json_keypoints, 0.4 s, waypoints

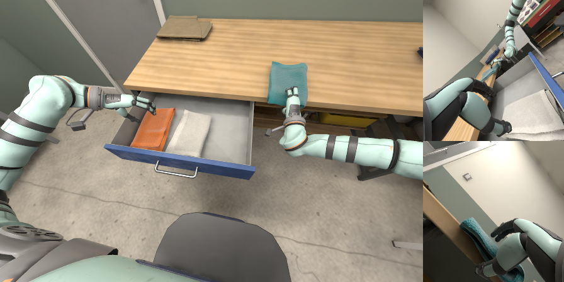R 662 -171 807, 84 0 -54, 54 0 84, 57, tips 13 5 104, 18 74 105, 3 74 105. L 454 312 871, 15 -30 -94, -42 84 -34, 53, tips 13 -6 105, 18 -72 105, 4 -72 105. Base. Head 12 46. Camera 205 17 1231, 47 14 -87, 19 -98 -5
{"right": {"points": [561.6, -170.6, 871.9, 641.5, -170.7, 774.5, 683.2, -170.5, 839.0], "thumb": [12.9, 4.7, 104.5], "index": [18.2, 73.8, 105.1], "middle": [3.1, 74.3, 105.1]}, "left": {"points": [436.3, 348.2, 984.4, 438.8, 342.8, 859.1, 469.8, 281.1, 883.8], "thumb": [12.6, -6.4, 104.6], "index": [17.9, -72.3, 105.5], "middle": [3.8, -72.4, 105.1]}, "base": [0.0, 0.0, 0.000], "head": [0.201, 0.800]}

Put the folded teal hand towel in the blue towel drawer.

{"right": {"points": [567.0, -170.7, 868.0, 646.9, -170.7, 770.5, 688.6, -170.5, 835.0], "thumb": [13.2, 4.8, 104.4], "index": [18.1, 74.0, 105.1], "middle": [3.2, 73.7, 105.2]}, "left": {"points": [436.6, 348.1, 984.6, 439.0, 342.8, 859.2, 470.0, 281.0, 884.0], "thumb": [12.7, -6.2, 104.6], "index": [17.9, -72.4, 105.4], "middle": [3.8, -72.5, 105.1]}, "base": [-0.1, 0.0, 0.000]}
